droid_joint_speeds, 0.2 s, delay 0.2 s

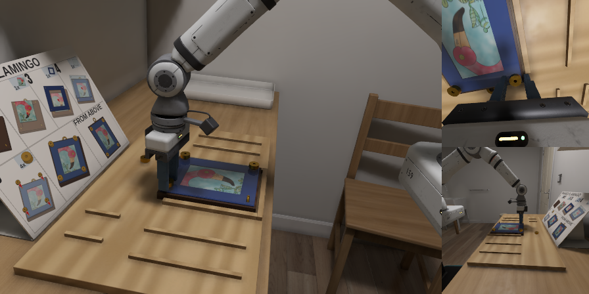R joints -1 52 85 0 43 -167, 680 12 58, 0 0 -100, 21 98 0, 34. Torso joints 542. Camera 543 618 444, 5 -90 -44, -99 -9 8

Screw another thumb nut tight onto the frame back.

[0.00, 0.01, -0.01, 0.00, 0.01, 0.82, 0.87, 0.000]
